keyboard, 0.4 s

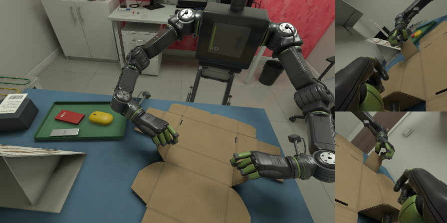R 21 507 313, 42 81 -40, 71 -57 -41, 28, tips 16 17 107, 16 77 107, 6 43 74, -10 40 66, -21 39 60. L 244 507 225, -57 82 -2, 81 56 -17, 28, tips 16 -17 107, 16 -76 107, 6 -43 74, -10 -40 66, -21 -39 60. Base. Camera 1367, 3 73 68, 100 -4 0

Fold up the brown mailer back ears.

R> d45 f8 s22 i11 e7 x1 L> a46 f8 w13 i8 q6 l7 x1 thumb 1 -1 0
